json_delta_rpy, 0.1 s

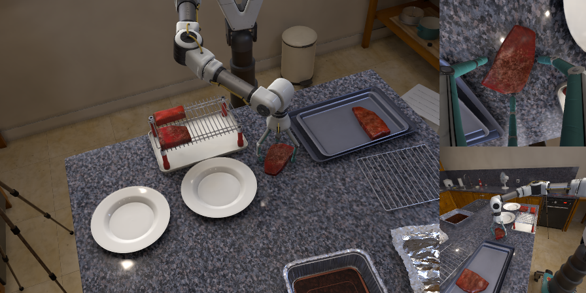R 630 6 20, 0 0 -100, -71 -71 0, 121, tips 0 -67 200, 58 33 200, -58 33 199. Base. Camera 1710 -300 1258, -68 6 -73, 16 98 -7

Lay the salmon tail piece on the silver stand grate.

{"arm": {"position": {"x": -0.2, "y": -0.6, "z": -0.7}, "grip": 0.58, "thumb": {"thumb_x": 0.0, "thumb_y": 3.3, "thumb_z": 0.0}, "index": {"index_x": -3.2, "index_y": -1.1, "index_z": 0.0}, "middle": {"middle_x": 3.4, "middle_y": -2.1, "middle_z": 0.0}}}
